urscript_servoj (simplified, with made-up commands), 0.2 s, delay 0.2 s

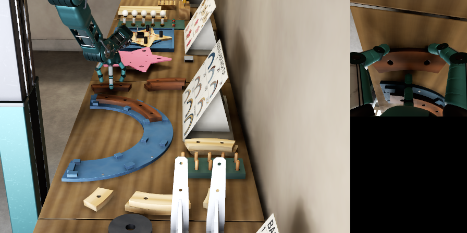R joints -71 31 62 40 -89 97, 169 475 883, 0 0 -100, 91 -42 0, 85, tips 0 -50 153, 44 26 153, -44 25 153. Torso joints 771. Base. Camera 383 -1664 1788, 3 89 -45, 100 -3 2
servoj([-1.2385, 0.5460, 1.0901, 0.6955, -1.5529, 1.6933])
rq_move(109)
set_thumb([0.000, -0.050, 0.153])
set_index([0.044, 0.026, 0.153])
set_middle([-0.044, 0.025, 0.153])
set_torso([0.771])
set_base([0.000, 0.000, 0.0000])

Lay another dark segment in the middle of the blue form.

servoj([-1.2377, 0.5525, 1.0157, 0.6975, -1.4998, 1.6482])
rq_move(166)
set_thumb([0.000, -0.038, 0.151])
set_index([0.032, 0.019, 0.152])
set_middle([-0.031, 0.018, 0.151])
set_base([0.000, 0.000, 0.0001])
